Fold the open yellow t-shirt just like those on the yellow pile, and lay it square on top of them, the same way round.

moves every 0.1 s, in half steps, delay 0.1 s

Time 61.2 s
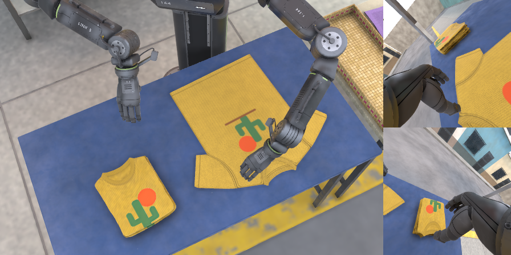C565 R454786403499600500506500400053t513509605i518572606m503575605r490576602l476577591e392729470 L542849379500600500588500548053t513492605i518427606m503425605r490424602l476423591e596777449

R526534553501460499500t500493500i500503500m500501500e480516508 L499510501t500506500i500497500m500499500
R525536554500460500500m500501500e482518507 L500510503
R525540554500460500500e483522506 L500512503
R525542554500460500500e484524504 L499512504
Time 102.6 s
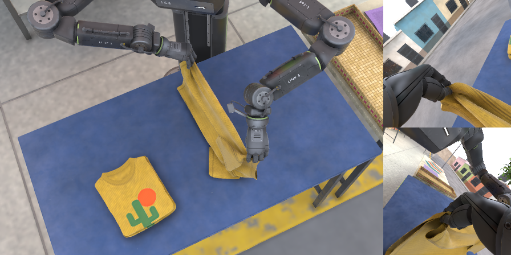C565 R491818465528596501596472499000t515537604i518548607m504541604r489538602l477540592e383764469 L538818375499598482503518598000t512460603i519454607m503460606r489462602l477461592e599768450

R542546526499506507500 L542546523504498499500
R542546523499506507500 L541546524504498499500
R544546524500506508500 L541546524504498499500
R542546523500508508500 L541546524
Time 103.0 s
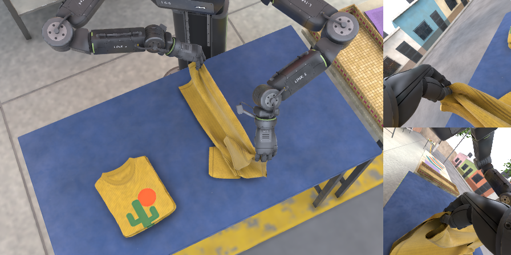C565 R498826469524597500597476497000t515537604i518548607m504541604r489538602l477540592e391777465 L545826378499599485502515599000t512460603i519454607m503460606r489462602l477461592e603770455

R542546526500510508500 L542546523503498500500
R542546526500514508500e555568496 L542546523504496499500
R541546524500516508500e557568500 L539546523506496500500
R541548524501518510500 L539546523506496500500
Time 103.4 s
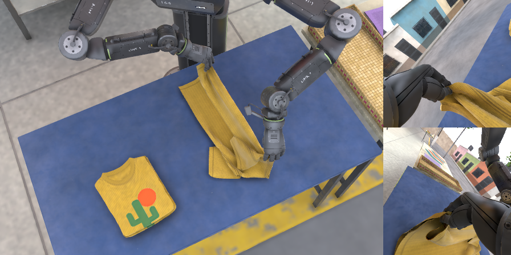C565 R506834473519598499598481490000t515537604i518548607m504541604r489538602l477540592e400789463 L552834382500599487501513599000t512460603i519454607m503460606r489462602l477461592e606770459

R541548524501518510500 L541548524503496500500
R542546526501518510500 L541546524503494500500
R542546526500518508500 L541546524503494500500
R541546524500520508500 L539546523504496499500
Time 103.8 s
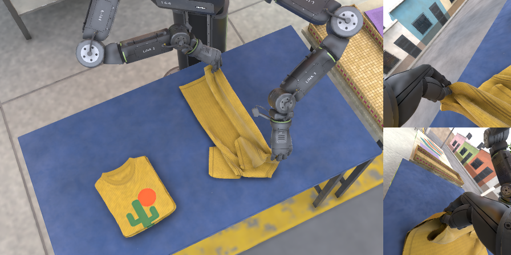C565 R513842477513599499597487480000t515537604i518548607m504540604r489538602l477540592e410801464 L560843386500599490498510599000t512459603i519454607m503460606r489462602l477461592e608771463

R541548524500520508500 L539546523504496499500
R541548524500518508500 L539548523504496499500
R539548526503518509500 L539548523504496501500
R539548526503520509500 L539548523506496500500e501502504
